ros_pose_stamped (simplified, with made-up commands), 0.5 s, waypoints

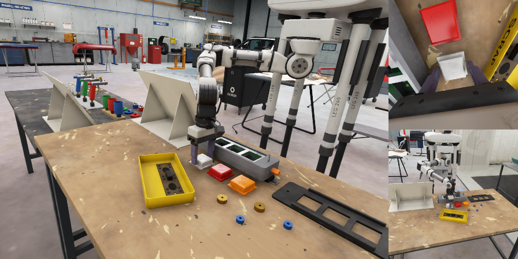R 714 -45 31, 0 0 -100, 100 2 0, 66. Base. Camera 1222 463 407, -63 -69 -36, -75 65 6
pose: {position: {x: 0.7144, y: -0.0450, z: 0.0305}, orientation: {x: 0.701, y: 0.713, z: 0.001, w: 0.001}}
gripper: {position: 0.0661}
base: {forward: 0.0000, left: 0.0000, turn_left: 0.000}

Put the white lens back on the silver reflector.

pose: {position: {x: 0.7144, y: -0.0450, z: 0.0325}, orientation: {x: 0.702, y: 0.712, z: 0.002, w: 0.002}}
gripper: {position: 0.0451}
base: {forward: 0.0006, left: -0.0009, turn_left: 0.000}
